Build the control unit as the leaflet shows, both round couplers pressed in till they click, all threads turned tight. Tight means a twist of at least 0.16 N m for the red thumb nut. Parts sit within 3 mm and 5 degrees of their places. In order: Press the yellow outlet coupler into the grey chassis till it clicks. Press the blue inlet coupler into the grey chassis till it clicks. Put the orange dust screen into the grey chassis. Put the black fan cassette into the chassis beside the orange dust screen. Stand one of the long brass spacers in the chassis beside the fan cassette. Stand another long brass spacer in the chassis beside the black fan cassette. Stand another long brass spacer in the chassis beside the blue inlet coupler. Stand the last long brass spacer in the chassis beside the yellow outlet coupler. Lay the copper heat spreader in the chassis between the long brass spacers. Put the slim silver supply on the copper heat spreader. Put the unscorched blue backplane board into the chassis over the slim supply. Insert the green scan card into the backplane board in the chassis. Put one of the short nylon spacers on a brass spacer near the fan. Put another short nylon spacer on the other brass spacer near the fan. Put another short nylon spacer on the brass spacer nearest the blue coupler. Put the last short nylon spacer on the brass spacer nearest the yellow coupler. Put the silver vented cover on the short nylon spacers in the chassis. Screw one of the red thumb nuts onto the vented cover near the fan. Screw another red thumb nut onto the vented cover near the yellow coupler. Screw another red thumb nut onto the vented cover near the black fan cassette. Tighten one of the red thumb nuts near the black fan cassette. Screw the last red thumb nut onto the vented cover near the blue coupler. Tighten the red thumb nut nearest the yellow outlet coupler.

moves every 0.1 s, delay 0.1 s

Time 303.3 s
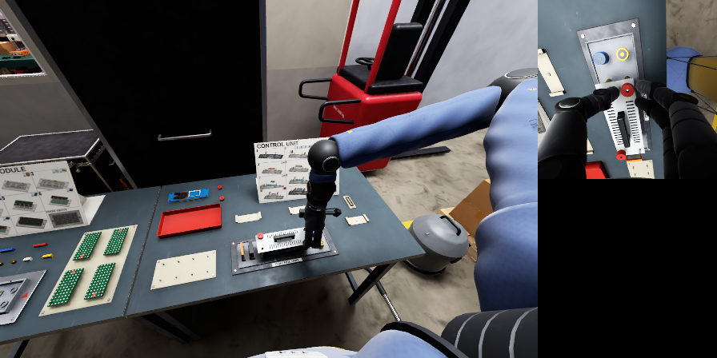C544 R531664347500600500502500400026t500475676i515523678m485524678e630539355 E488543

R499498498500450500500
R498498499500450500500
R498498499500449500500e502499498
R498499498500450500500
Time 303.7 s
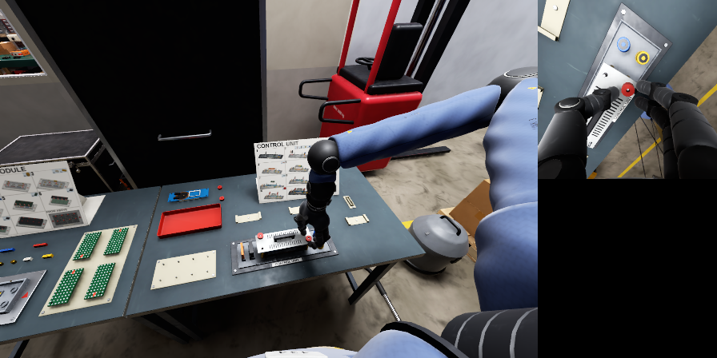C544 R531664347500600500569500427026t500475676i515523678m485524678e630539355 E488543

R498499498500450500500
R499499498500450500500e504500497
R499498498500450500500
R499498498500449500500e501497498
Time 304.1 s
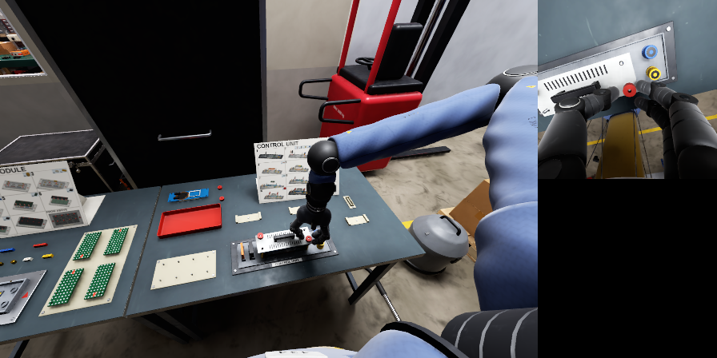C544 R531664347500600501600500491026t500475676i515523678m485524678e629538355 E488543

R500501498500450499500
R500502498500452499500
R500503497499452500500t500505500i500495500m500495500e504504497
R500503498499452500500
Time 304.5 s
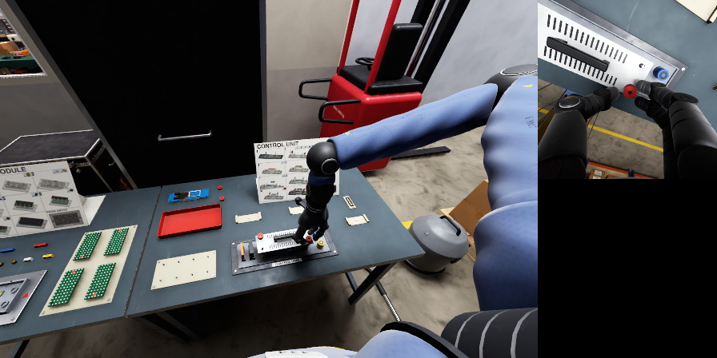C544 R531665347501600500580499559026t500475676i515523678m485524678e629538356 E488543

R500503498500452500500t500505500i500494500m500495500e505502497
R499501498500453500500t500505500i500494500m500495500
R499499498500460500500t500505500i500499500m500495500
R498499498500491500500t500505500m500501500e504500498
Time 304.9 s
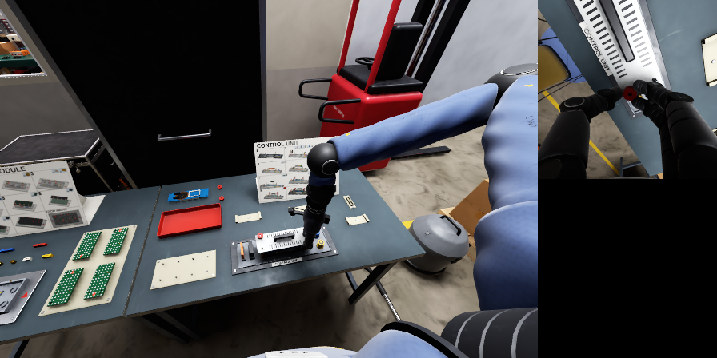C544 R531666346501600500525500597014t500482677i515518679m485518678e628538356 E488543

R498499499500524500500t500502499i500496498m500497499
R497499499500544500500t500506497i500490497m500492497
R498499499500548500500t500511495i500488496m500487495e505504497
R498499499501549500500t500512495i500488496m500487495
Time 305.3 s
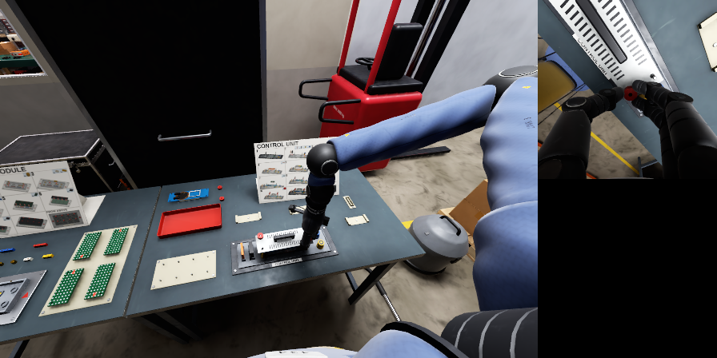C544 R531666346501600500556500583011t500484676i515517678m485518678e628539356 E488543

R498498499501550500500e503502498
R498498499500551500500
R499498499500551500500e505501497
R499498498501550500500
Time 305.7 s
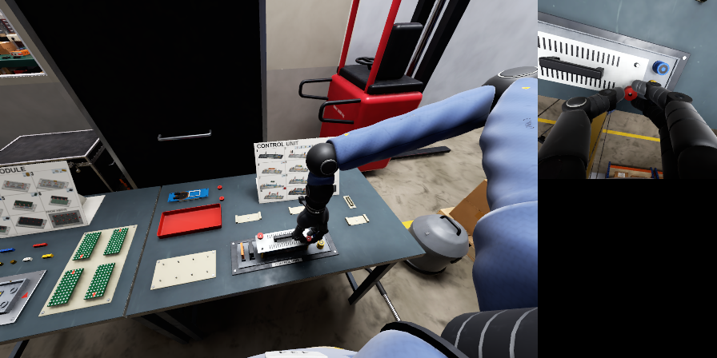C544 R530666347500600500597500525010t500484676i515516678m485517678e628539356 E488543

R499498498501550500500
R500498498500551500500e506503496
R500498498500551500500
R499498497500550500500e505501497
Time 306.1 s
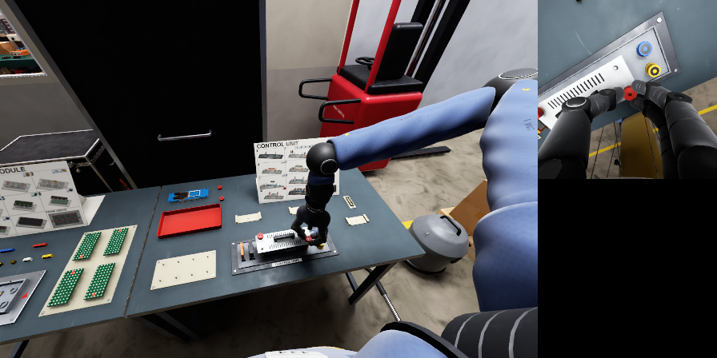C544 R531666348500600500589500454010t500484676i515516678m485517678e629540356 E488543

R499498497500550500500
R500498497500551500500
R500498497500551500500e505503496
R499498497501550500500i500491497m500491497
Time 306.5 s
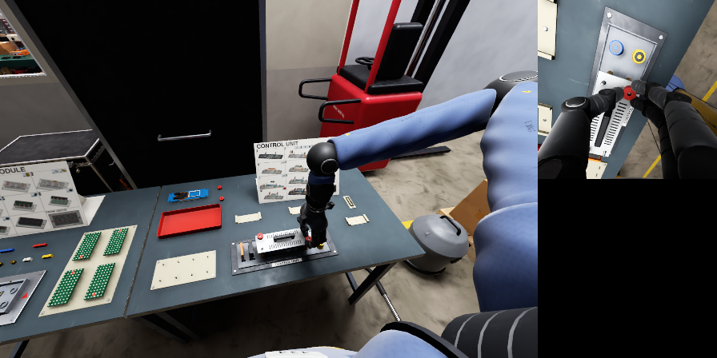C544 R531666348501600500535500406010t500483676i515515678m485515677e629541355 E488543

R499498497501550500500
R499498497500551501500e506503495
R499498496500550501500
R499498496500548500500
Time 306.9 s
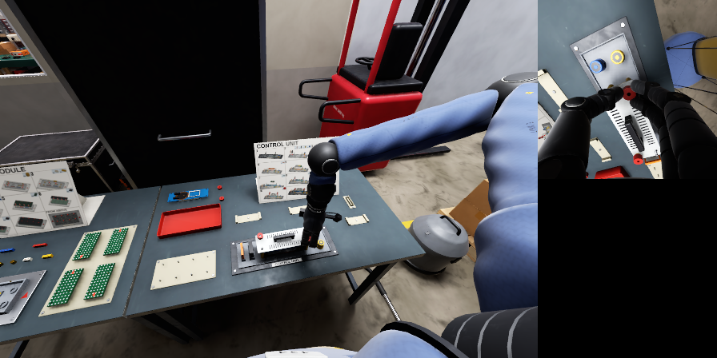C544 R532666348500600501463501407010t500483677i515514678m485515678e630541355 E488543

R499498496500549500500e504503497
R498498497500548500500e505502497
R498498497500548500500
R498498496500549500500e505504497
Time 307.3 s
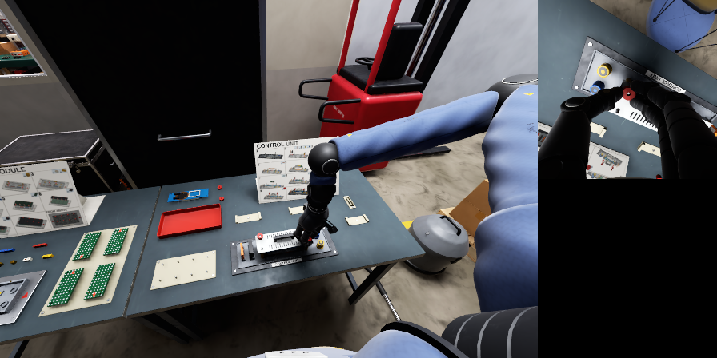C544 R532666347501600500412501453010t500482677i515514678m485515678e631542354 E488543

R498498496500549500500e506500497
R498498496500549500500e505501497
R498498496501548500500e505504497
R498498496501548500500t500514494i500493497m500492497e505504497
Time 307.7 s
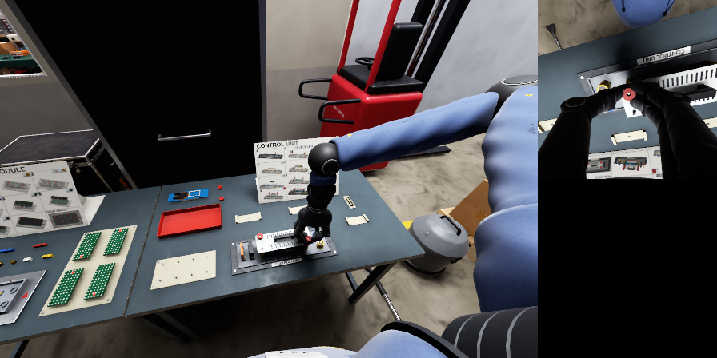C544 R532667347501600500402501521010t500482677i515514678m485515678e631543354 E488543

R498498496500548501500e504501496
R497498497500549501500
R497498497500548500500
R497498497500546500500
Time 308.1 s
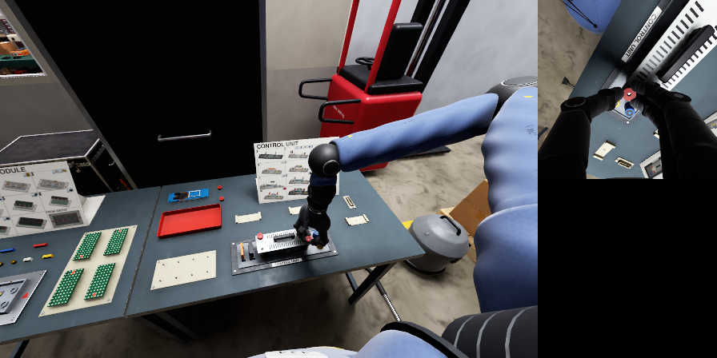C544 R532667346500600500439500579010t500483676i515514678m485516678e631543354 E488543

R497498497500534500500e505503497
R498498498500516500500
hold
R498498498
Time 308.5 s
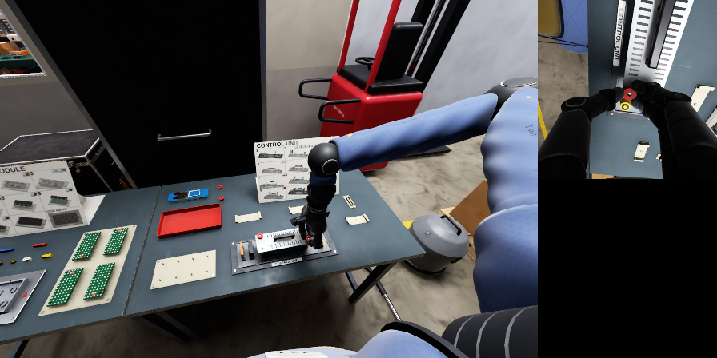C544 R532666346501600500474500597010t500484676i515515678m485516678e631544354 E488543

hold
Rt500506498i500496499m500495499
R498498498500499500500t500499500i500501500m500501500
R498497499500488500500t500498500i500502500m500502500
R498495499500471500500t500497500i500503500m500503500e505497497
R499494499500458500500t500497500i500503500m500503500e504494497
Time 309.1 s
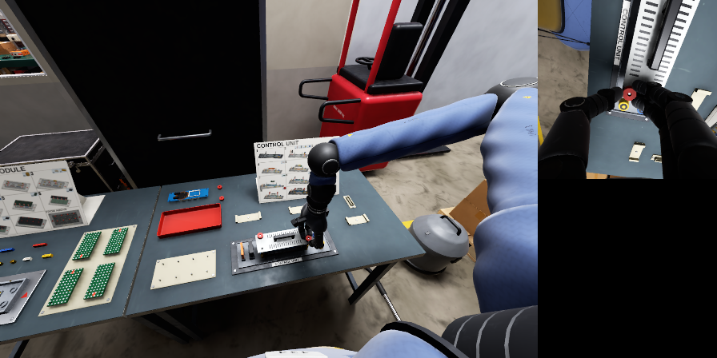C544 R531666346501600500463500593014t500481677i515517678m485519679e631544355 E488543

R499494499500451500500t500495500i500506500m500505500e506496496
R500495499500450500500e504497496
R500497499500451500500t500497500
R500497500500452500500
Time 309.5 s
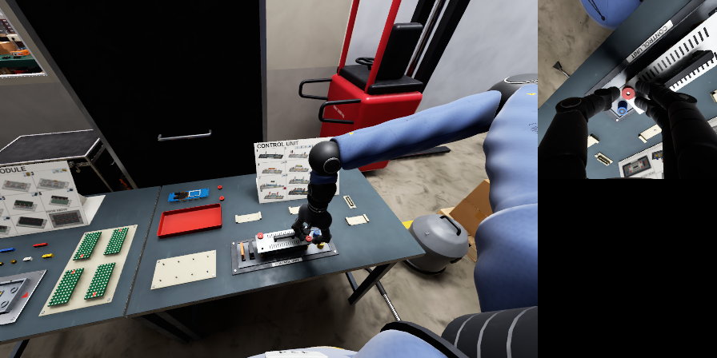C544 R532664347500600500412500548024t500476677i515523678m485524679e631542354 E488543

R499499500500452499500t500499500m500500499e504501498
R499499500500451499500
R499499499500451499500e502497499
R499498499500452500500
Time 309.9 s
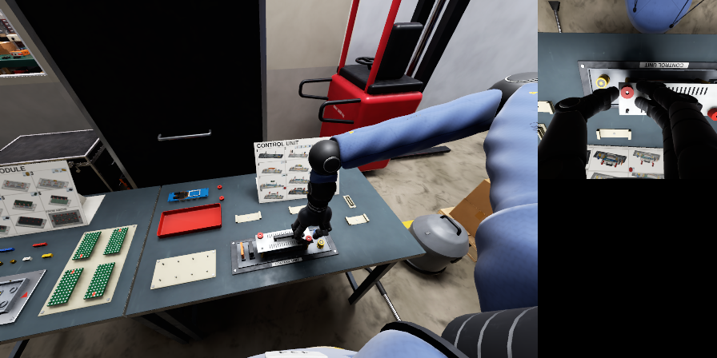C544 R532664347500600500402501479026t500475677i515523678m485524678e631541354 E488543

R498498500500452500500
R499499499499451500500e504500497
R499498500500450500500
R498499500500450500500
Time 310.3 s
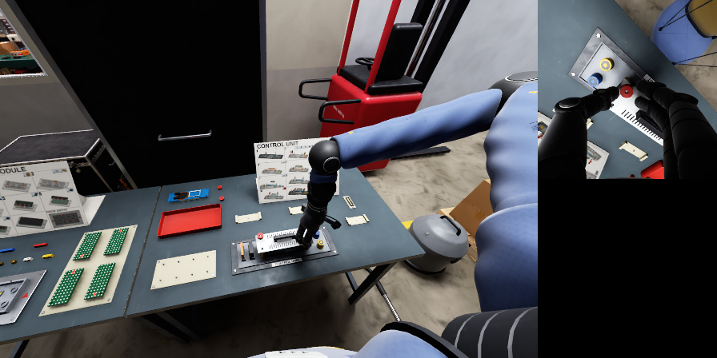C544 R532664347500600500439500421026t500475677i515523678m485524678e631541354 E488543

R498499499500450499500e501500500
R498499499500450499500
R498498498500450500500e503497498
R498499498500450500500
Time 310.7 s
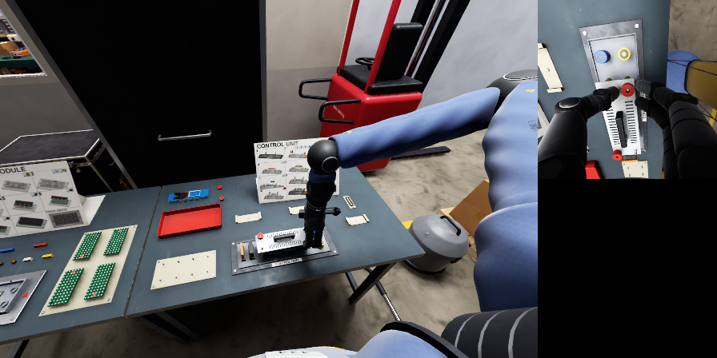C544 R531664347501600500508500400026t500475677i515523678m485524678e630540355 E488543

R498499498500450500500e504499498
R498499498500450500500
R499498498500450500500e504498497
R499498498500450500500
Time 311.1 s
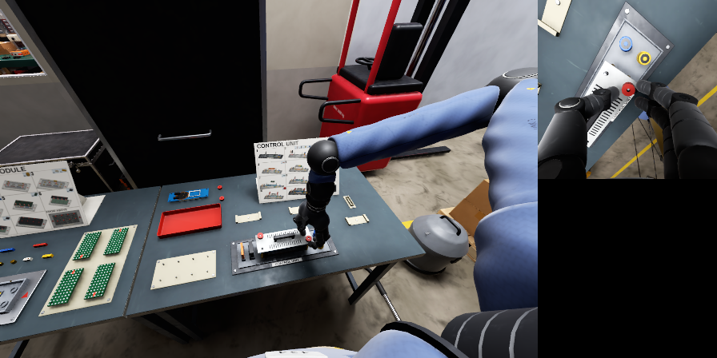C544 R531664347500600500578500438026t500475677i515523678m485524678e630539355 E488543

R499499498500450500500
R499499498500449500500e501500498
R499499498500450500500
R498499499500450500500e503497498
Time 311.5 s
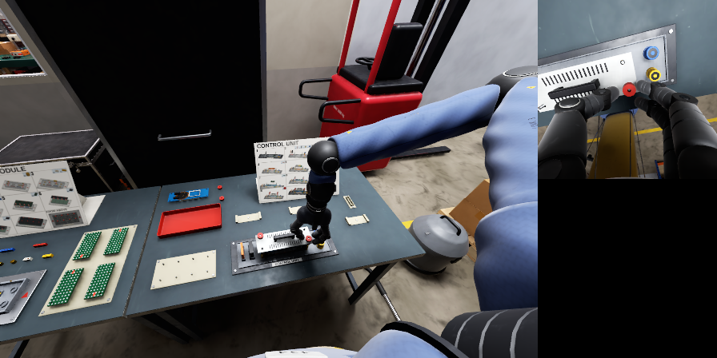C544 R531664347500600500600500497026t500475677i515523678m485524678e629539355 E488543

R499501498500451500500
R500502498500452499500t500502500i500496499m500498500
R500503497500452499500t500505500i500494499m500496500e503502499
R500503498500452500500i500494500
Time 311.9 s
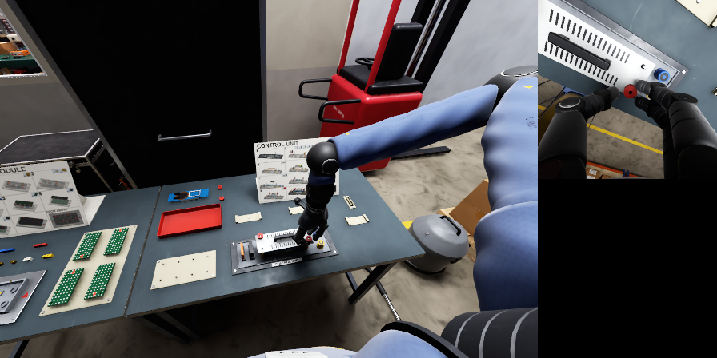C544 R531665346501600501578499563024t500476677i515522678m485523678e629538356 E488543

R500502498499452500500t500505500i500501500m500496500
R500501498499453500500t500505500i500502500m500496500e504501497
R499499499500467500500t500505500m500501500
R498498499501502500500t500505500
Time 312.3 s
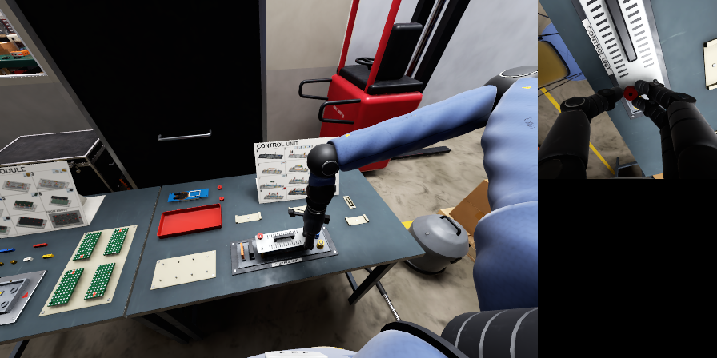C544 R531667346500600500521500598015t500482677i515521678m485519678e629539356 E488543

R497499499500532500500t500506498i500495499m500496499
R497499500500546500500t500512494i500489496m500487496e503504498
R498499500501549500500t500519490i500483494m500481493
R498498500501549500500t500519490m500482493e503500498
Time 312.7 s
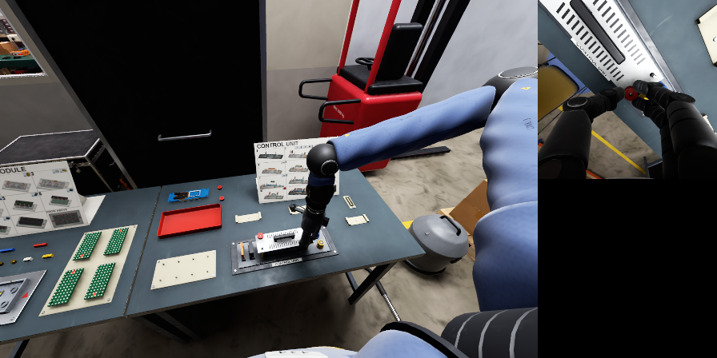C544 R531667346501600500561500579010t500485676i515518677m485518678e629539356 E488543

R499498499500549500500t500519490m500482493
R499498499500551500500
R499498499501550500500t500519491e506502497
R500498498501550500500
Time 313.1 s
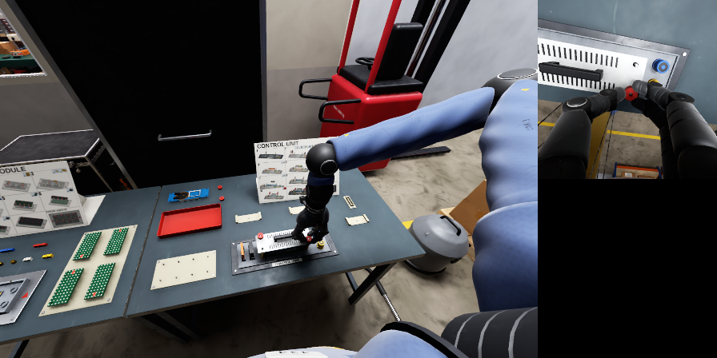C544 R530667347500600500598500519009t500486676i515517677m485517677e629540356 E488543

R500498498500550500500
R500498498500550500500e507504496
R500498497500550500500
R500498497500550500500e504500497
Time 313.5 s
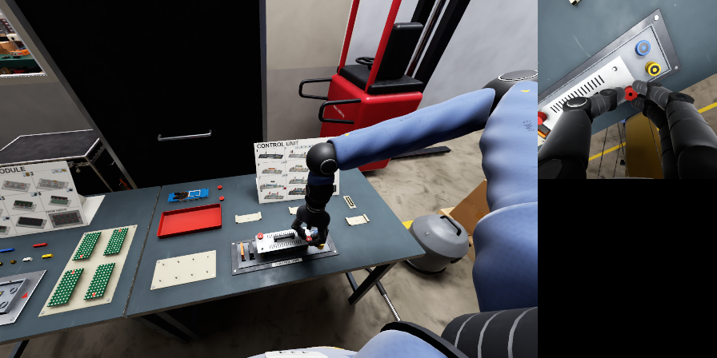C544 R531666348500600500586500449009t500485676i515517677m485517677e629541355 E488543

R500498496500550500500
R500498496500551500500
R500498496500551500500e506503496
R499498496500551500500e504503497
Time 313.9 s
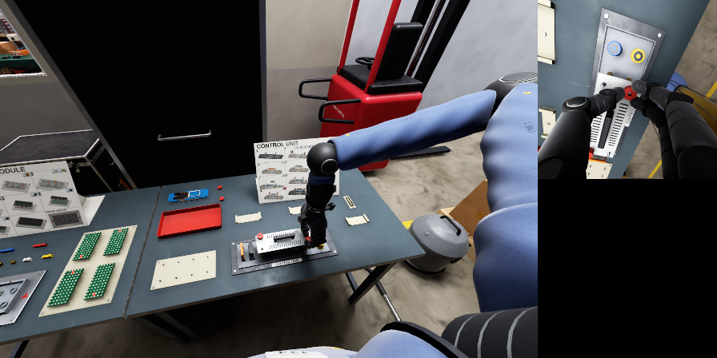C544 R531667348500600500530500405009t500484676i515516677m485516677e630541355 E488543

R499498495500551500500e504502497
R499498495500550500500e507503496
R498498495500549500500t500522490i500489496m500486495e505503497
R498498495500548500500e505504497
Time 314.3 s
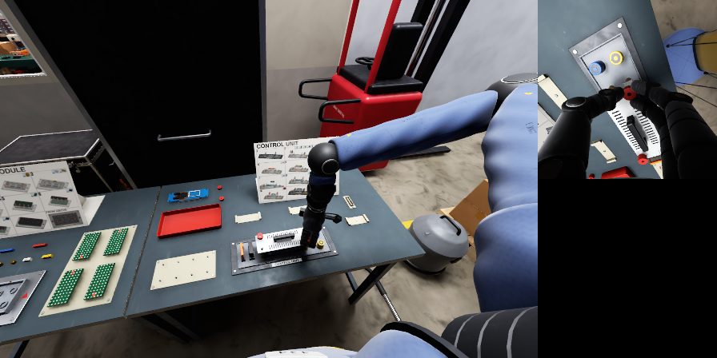C544 R532667348500600500458501409009t500484676i515515677m485515677e630542354 E488543

R498498496500549500500e505503497
R498498496500549500500e505502497
R498498495500549500500e504504497
R497498495500548500500e506503497
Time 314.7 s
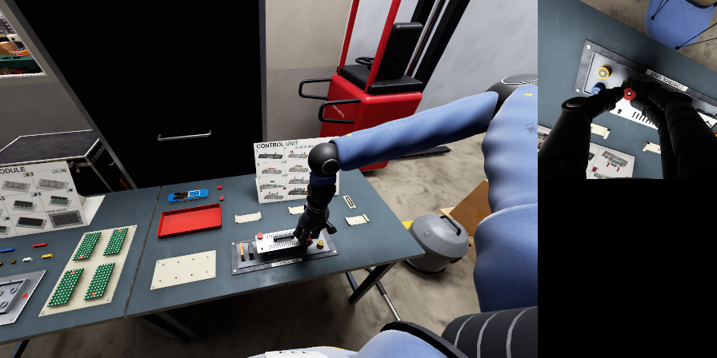C544 R532667347501600500409501458009t500483677i515514677m485516677e631542354 E488543

R497498496500548501500e505503496
R497498496500549501500
R497498496500549500500
R496498496500549500500t500522489i500491496m500484493e503503498
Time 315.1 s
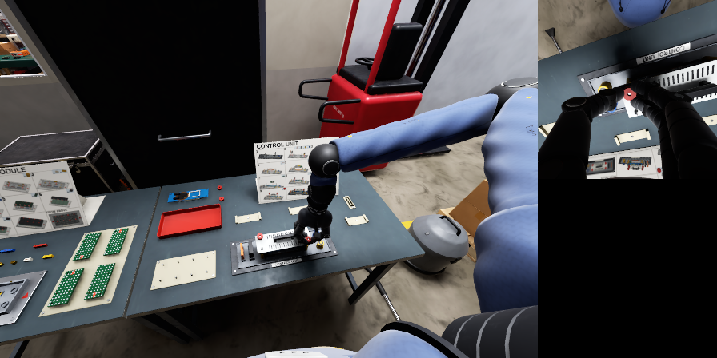C544 R532667347500600500404500526009t500484677i515514677m485516678e631544354 E488543

R496498496501549500500e504503498
R496498497501549501500e503502497
R497498498500548501500t500522489i500493497m500480492e504503496
R498498499500545500500t500519491i500498499m500479492
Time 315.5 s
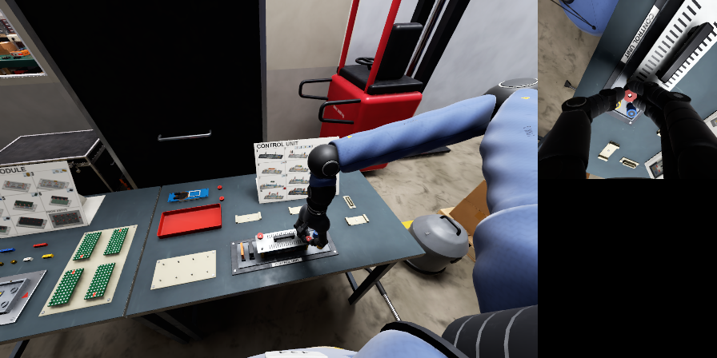C544 R532667346501600500450500587007t500485675i515510675m485520678e631544355 E488543

R498498500500530500500t500520490i500498499m500477490
Rt500520491i500500499
Ri500501501
Rm500475490
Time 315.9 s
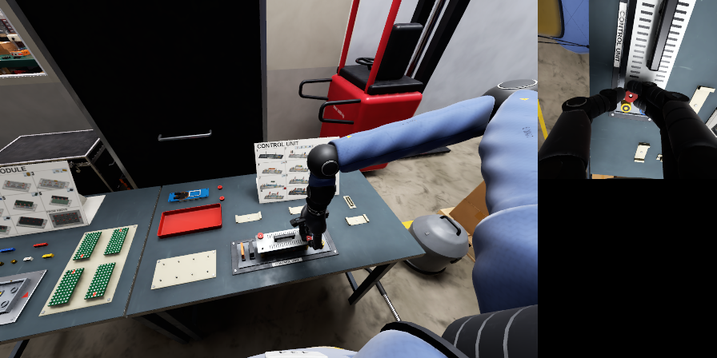C544 R531667346501600500474500597007t500486675i515508675m485521679e631545355 E488543

R499499499
hold
Rt500519491m500474489
hold
R499499499
R499499499500500500500
hold
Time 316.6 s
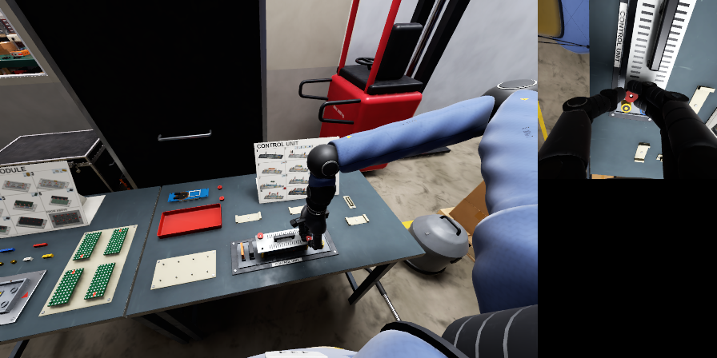C544 R531667346501600500474500597006t500487675i515509676m485522679e631545355 E488543

hold
Ri500502500m500473488
R499499499500500500500
hold
hold
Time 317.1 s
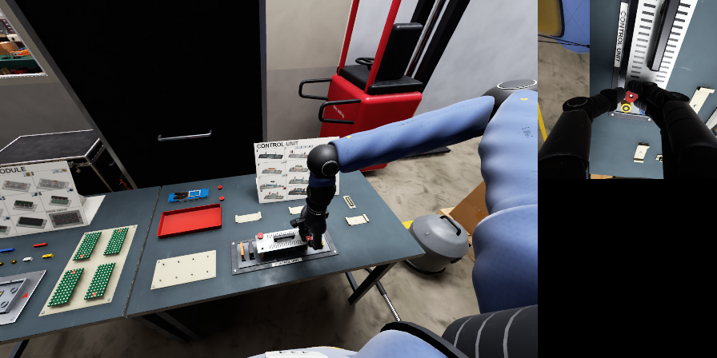C544 R531667346501600500473500596007t500487675i515509675m485522679e631545355 E488543

hold
Rt500511495m500483493
Rt500502499i500501500m500497499
Rt500499500m500501500
Rt500498500i500503500m500502500
Rt500497500i500505500m500503500
Rt500494500i500509501m500503500
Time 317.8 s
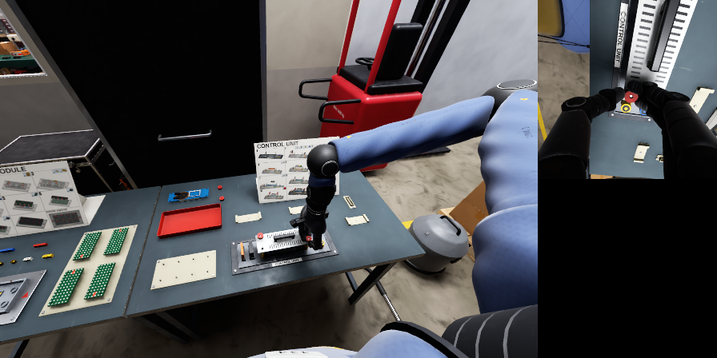C544 R531667346500600500473500596011t500484676i515509675m485525679e631545355 E488543

Rt500493501i500512503
Ri500513503m500500499
R500496499i500507502m500499499
R500491500500498500500i500502501m500498499e504492496
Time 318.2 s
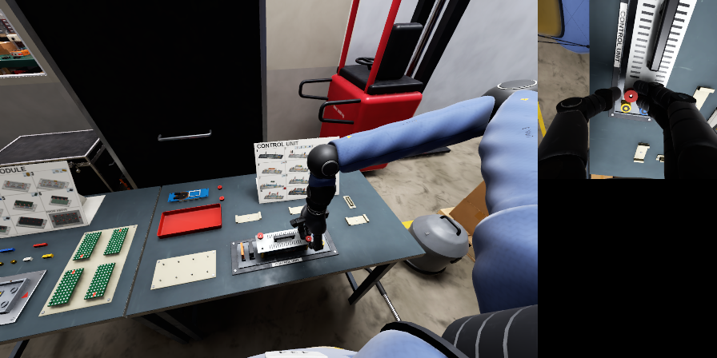C544 R531667346500600500473500596024t500478676i515521677m485527679e631545355 E488543

R500489501500491500500t500499500m500497500e502480497
R499491500500479500500m500497500e500481498
R499495499500467500500e500490498
R499497499500458500500e504497497
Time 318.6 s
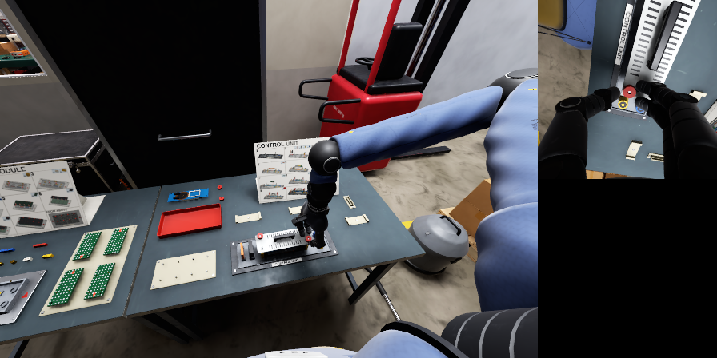C544 R531663346500600500460500591025t500476676i515523678m485524678e630539355 E488543

R499497499500453500500
R499498499500452500500
R499498499500452500500i500499500e504499497
R499498499500451499500t500504499i500497499m500497499
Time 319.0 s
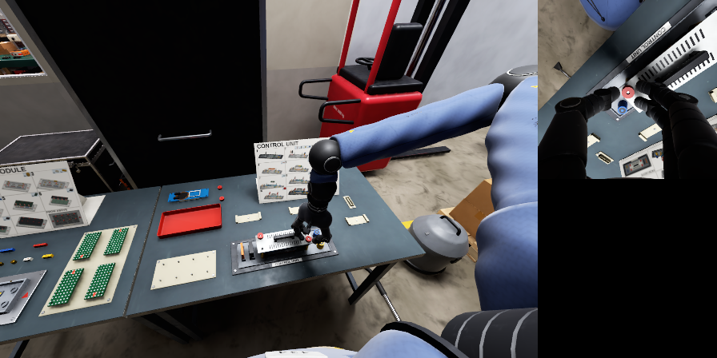C544 R531663346500600500413500549024t500476676i515523678m485523678e630538355 E488543

R499497499500451499500t500501500i500499500m500499500e501497499
R499498499500450500500t500504499i500497499m500497499
R499498499500451500500t500499501i500500501m500500501e504498497
R499499498500452500500
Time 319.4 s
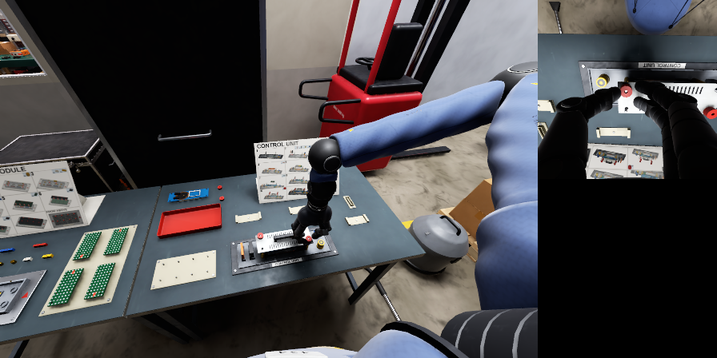C544 R531662346500600500402500479020t500478676i515521678m485521678e630537355 E488543

R499498499500451499500
R499498499500451499500t500499500e504501498
R499498499500451500500e503498497
R499499499500451500500
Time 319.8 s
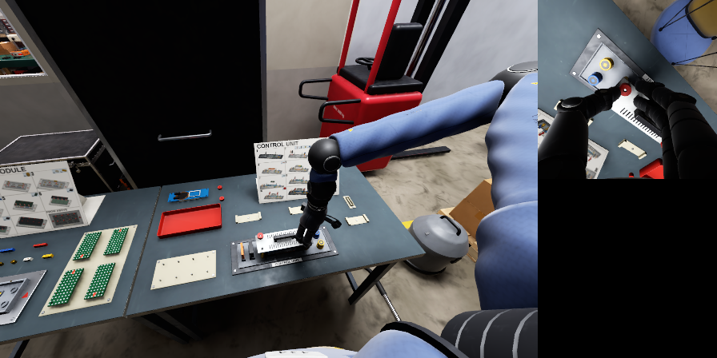C544 R531662346500600500440501420022t500477677i515521679m485522678e629536355 E488543

R499498499500451500500e504499497
R499499499500452500500
R499498499500451500500e504499497
R499498499500451499500
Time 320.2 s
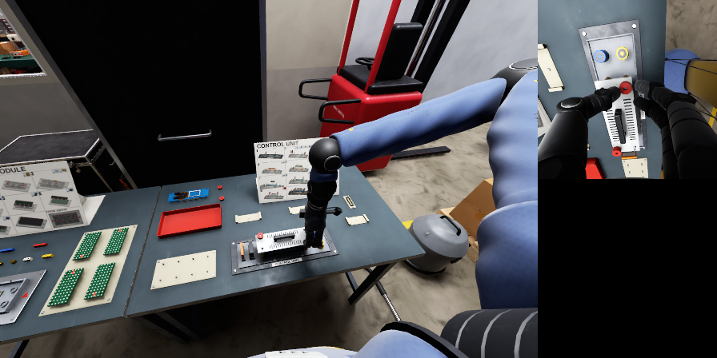C544 R531662347500600500506500400022t500477677i515521679m485522678e629535355 E488543

R499498499500451499500
R499499499500452500500e503500497
R499499499500452500500
R499498499500451500500e504499497
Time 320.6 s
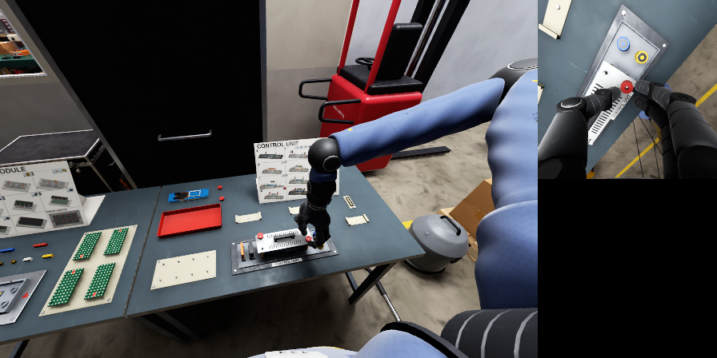C544 R531662347501600500570500428022t500477677i515521679m485522678e629535355 E488543

R499499498499451500500
R499499499500451500500i500500499e504499497
R499499499500451500500
R498498499500455500500
